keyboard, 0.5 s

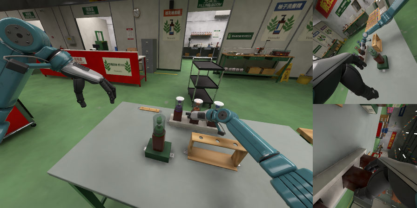R 251 425 536, 19 56 80, -98 4 20, 50, tips 15 13 124, 23 78 126, 6 77 125. L -210 192 324, 0 100 0, -94 0 -34, 78, tips 15 0 125, 24 -93 126, 7 -94 126. Base. Head 15 32. Camera 1315, 0 53 85, 100 0 0

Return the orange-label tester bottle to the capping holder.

R> z11 thumb -2 -37 6 index 1 23 4 middle 0 23 5
